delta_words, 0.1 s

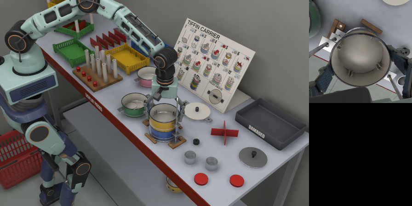R 36 927 1055, 0 100 1, 99 0 -11, 119. Base. Camera 1011, 0 63 78, 100 0 0

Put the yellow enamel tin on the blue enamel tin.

R right 0 tipaway 0 open 19 B500500500
